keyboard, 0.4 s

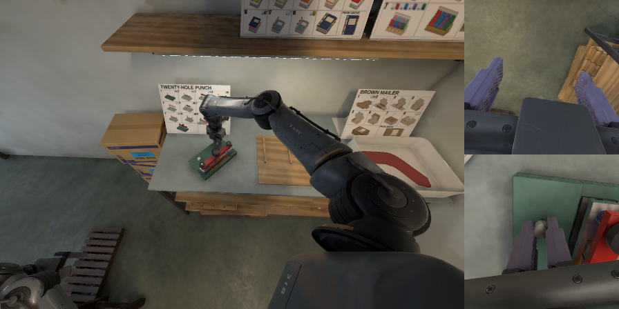R -86 736 548, 1 100 0, 88 -1 -47, 16. L -537 655 -63, 0 100 0, 0 0 100, 94. Base. Camera 806, 0 85 53, 100 0 0

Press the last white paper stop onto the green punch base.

R> d1 f9 x16
